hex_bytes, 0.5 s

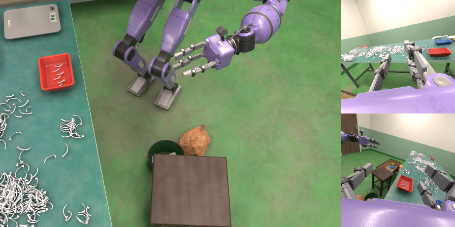R -385 774 1020, 52 7 -85, -85 -2 -53, 128. L 90 815 684, -85 0 -52, -52 -3 85, 44. Camera 1771, 5 85 53, 100 -6 0

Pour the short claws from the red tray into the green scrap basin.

7C56E73E163E804812001633AC2CC874384E7A0A8C
